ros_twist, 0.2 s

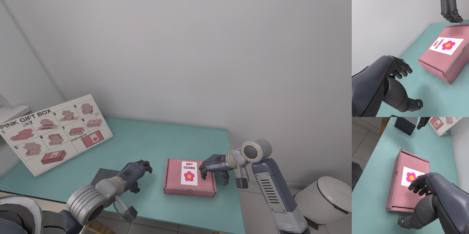R 400 -97 872, -8 -13 -99, 24 96 -15, 66, tips 15 6 125, 21 87 125, 4 88 126, -13 88 122, -27 88 109. L 342 188 883, 25 -8 -97, -92 31 -26, 66, tips 15 -7 125, 21 -87 126, 4 -87 126, -13 -88 121, -27 -89 109. Base. Camera 115 15 1447, 74 13 -66, 17 -99 0

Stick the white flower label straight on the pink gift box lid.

right_twist: {linear: {x: -0.007, y: -0.200, z: 0.077}, angular: {x: 0.37, y: -0.21, z: -0.62}}
right_gripper: {position: 0.066}
right_thumb: {thumb_x: 0.000, thumb_y: 0.000, thumb_z: 0.000}
right_index: {index_x: 0.000, index_y: 0.000, index_z: 0.000}
right_middle: {middle_x: 0.000, middle_y: 0.000, middle_z: 0.000}
right_ring: {ring_x: 0.000, ring_y: 0.000, ring_z: 0.000}
right_little: {little_x: 0.000, little_y: 0.000, little_z: 0.000}
left_twist: {linear: {x: 0.000, y: 0.000, z: 0.000}, angular: {x: 0.00, y: 0.00, z: 0.00}}
left_gripper: {position: 0.066}
left_thumb: {thumb_x: 0.000, thumb_y: 0.000, thumb_z: 0.000}
left_index: {index_x: 0.000, index_y: 0.000, index_z: 0.000}
left_middle: {middle_x: 0.000, middle_y: 0.000, middle_z: 0.000}
left_ring: {ring_x: 0.000, ring_y: 0.000, ring_z: 0.000}
left_little: {little_x: 0.000, little_y: 0.000, little_z: 0.000}
cmd_vel: {linear: {x: 0.000, y: 0.000}, angular: {z: 0.00}}
